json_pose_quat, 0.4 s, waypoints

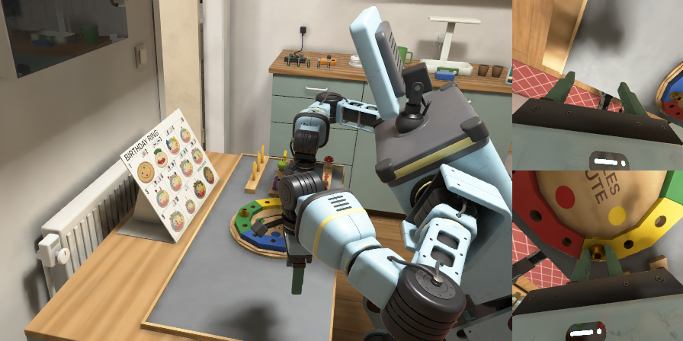R 425 -109 62, 0 1 -100, 97 -25 0, 27. L 390 353 150, 0 1 -100, 26 -96 -1, 80. Base. Camera 331 1111 781, 18 -88 -45, -98 -21 3
{"right": {"position": [0.425, -0.109, 0.062], "rotation": [0.003, -0.789, -0.614, -0.001], "gripper": 0.027}, "left": {"position": [0.390, 0.353, 0.150], "rotation": [0.003, -0.991, -0.134, 0.002], "gripper": 0.080}, "base": [0.000, 0.000, 0.000]}

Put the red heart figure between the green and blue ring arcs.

{"right": {"position": [0.413, -0.152, 0.122], "rotation": [0.005, -0.791, -0.611, -0.001], "gripper": 0.024}, "left": {"position": [0.390, 0.353, 0.151]}}
